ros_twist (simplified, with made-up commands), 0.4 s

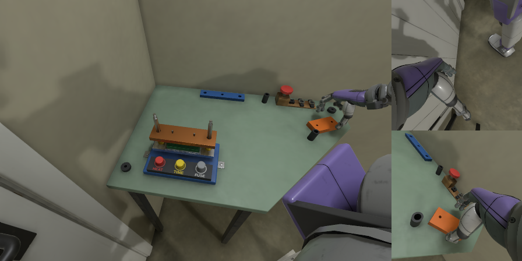R 231 -689 852, 0 0 -100, 94 -35 0, 71, tips 15 4 125, 23 89 125, 6 90 125, -10 40 66. L -34 331 403, -62 17 -76, -78 -7 62, 96, tips 15 12 123, 21 -106 124, 4 -106 125, -13 -107 122. Base. Head -36 50. Camera 149 -45 1307, 52 -38 -77, -59 -81 0

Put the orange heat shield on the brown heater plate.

right_twist: {linear: {x: -0.004, y: 0.005, z: -0.047}, angular: {x: 0.00, y: 0.00, z: 0.00}}
right_gripper: {position: 0.057}
right_thumb: {thumb_x: -0.001, thumb_y: 0.015, thumb_z: 0.000}
right_index: {index_x: 0.000, index_y: -0.009, index_z: 0.000}
right_middle: {middle_x: 0.000, middle_y: -0.009, middle_z: -0.001}
right_ring: {ring_x: 0.000, ring_y: 0.000, ring_z: 0.000}
left_twist: {linear: {x: 0.000, y: 0.000, z: 0.000}, angular: {x: 0.00, y: 0.00, z: 0.00}}
left_gripper: {position: 0.096}
left_thumb: {thumb_x: 0.000, thumb_y: 0.000, thumb_z: 0.000}
left_index: {index_x: 0.000, index_y: 0.000, index_z: 0.000}
left_middle: {middle_x: 0.000, middle_y: 0.000, middle_z: 0.000}
left_ring: {ring_x: 0.000, ring_y: 0.000, ring_z: 0.000}
cmd_vel: {linear: {x: 0.000, y: 0.000}, angular: {z: 0.000}}
head: {pan: 0.00, tilt: 0.00}
